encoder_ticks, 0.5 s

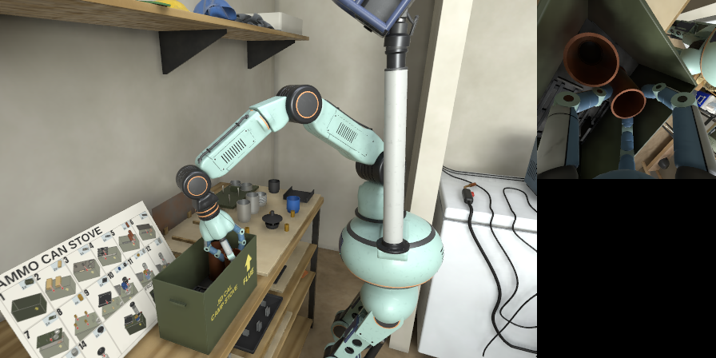R joints -48 46 76 -3 75 -140, 331 388 139, -26 -25 -93, -95 -12 30, 45, tips 0 -30 146, 27 17 146, -25 16 146. Torso joints 303. Base. Camera -66 1107 659, 35 -87 -34, -93 -37 0
1501,2568,2915,2017,2906,461,45,0,-30,146,27,17,146,-25,16,146,303,0,0,2048

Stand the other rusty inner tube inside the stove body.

1501,2568,2915,2017,2908,460,50,0,-34,146,30,18,146,-28,18,146,303,0,0,2048
